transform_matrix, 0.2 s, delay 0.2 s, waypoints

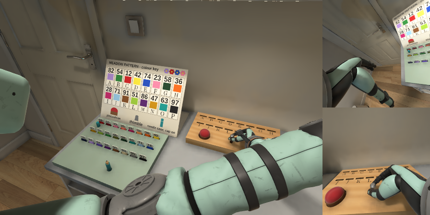R 438 -594 65, 64 43 -64, 57 -82 1, 6, tips 13 26 104, 13 51 106, 6 37 57. L 447 123 344, 0 1 -100, -98 -19 0, 81, tips 13 10 103, 18 -89 104, 3 -90 105. Base. Camera -72 -242 639, 80 -12 -59, -18 -98 -5
right matrix: 0.521 0.565 0.640 0.438 0.367 -0.825 0.430 -0.594 0.771 0.011 -0.637 0.065; gripper: 0.006; thumb: 0.013 0.026 0.104; index: 0.013 0.051 0.106; middle: 0.006 0.037 0.057
left matrix: 0.187 -0.982 0.000 0.447 -0.982 -0.187 0.005 0.123 -0.005 -0.001 -1.000 0.344; gripper: 0.081; thumb: 0.013 0.010 0.103; index: 0.018 -0.089 0.104; middle: 0.003 -0.090 0.105
base: 0.000 0.000 0.000

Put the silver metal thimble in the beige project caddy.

right matrix: 0.527 0.565 0.635 0.439 0.361 -0.825 0.435 -0.594 0.770 0.000 -0.638 0.060; gripper: 0.000; thumb: 0.013 0.030 0.103; index: 0.013 0.047 0.104
left matrix: 0.187 -0.982 0.000 0.446 -0.982 -0.187 0.005 0.123 -0.005 -0.001 -1.000 0.344
